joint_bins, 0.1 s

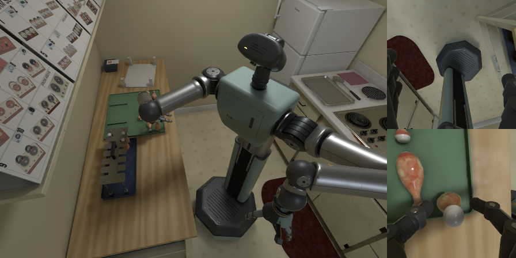R joints 88 3 118 114 48 -3 10, 233 -576 86, -26 -21 -94, -84 54 12, 46, tips 0 -33 145, 23 102 129, 0 31 146, -23 99 132. L joints 156 67 -140 138 -83 24 -90, 355 341 331, 0 0 -100, 48 -88 0, 126, tips 0 76 145, 23 -74 147, 0 -74 147, -23 -74 147. Torso joints 871. Base. Camera 727 330 1106, -46 -49 -74, -74 67 1

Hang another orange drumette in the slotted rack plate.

130 132 129 126 129 131 137 93 128 128 128 128 128 128 128 128 128 128 128 128 128 128 128 128 128 128 128 255 128 128 128 128 128 128 128 128 128 128 128 128 128 128 128 128
